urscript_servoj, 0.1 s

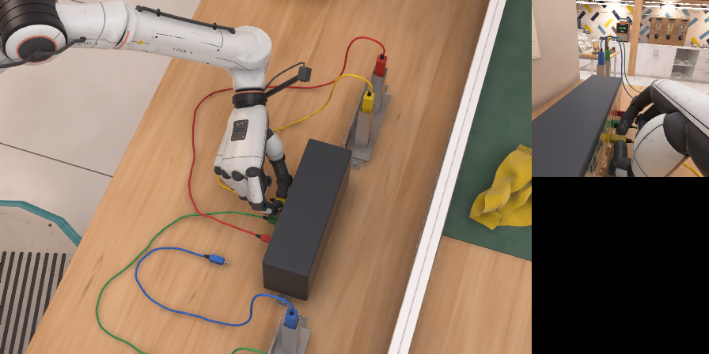R joints -20 59 68 -91 102 135, 765 1 844, 41 -45 -79, -40 -87 28, 0, tips 22 51 154, 27 81 157, 9 64 89, -14 62 79, -31 60 72. Torso joints 481. Base. Camera 803 -784 2305, -4 50 -86, 100 4 -2
servoj([-0.3555, 1.0347, 1.1802, -1.5890, 1.7744, 2.3604])
rq_move(255)
set_thumb([0.022, 0.051, 0.154])
set_index([0.027, 0.081, 0.157])
set_middle([0.009, 0.064, 0.089])
set_ring([-0.014, 0.062, 0.079])
set_little([-0.031, 0.060, 0.072])
set_torso([0.481])
set_base([0.000, 0.000, 0.0000])

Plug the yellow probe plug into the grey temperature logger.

servoj([-0.3552, 1.0330, 1.1812, -1.5896, 1.7749, 2.3593])
rq_move(252)
set_thumb([0.022, 0.050, 0.154])
set_index([0.026, 0.083, 0.157])
set_middle([0.009, 0.064, 0.088])
set_little([-0.031, 0.060, 0.071])
set_base([0.000, 0.000, -0.0001])
